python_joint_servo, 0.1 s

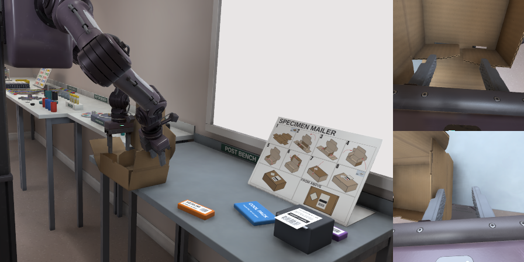R joints -12 65 -29 116 -28 -24 88, 380 -220 131, 41 34 -85, 14 -94 -31, 42. L joints 60 29 -99 92 -66 -27 61, 383 91 86, 0 0 -100, -100 -2 0, 69. Torso joints 930. Base. Camera -266 -1240 505, 61 76 -22, 79 -61 6
right.servo_j([-0.205, 1.143, -0.515, 2.030, -0.494, -0.413, 1.535])
right.gripper.move(0.042)
left.servo_j([1.051, 0.503, -1.727, 1.605, -1.153, -0.467, 1.058])
left.gripper.move(0.069)
torso.move(0.930)
base.move(0.000, 0.000, 0.000)

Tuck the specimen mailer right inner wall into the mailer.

right.servo_j([-0.085, 1.022, -0.560, 2.049, -0.609, -0.691, 1.593])
right.gripper.move(0.054)
left.servo_j([1.037, 0.497, -1.738, 1.580, -1.129, -0.465, 1.037])
left.gripper.move(0.070)
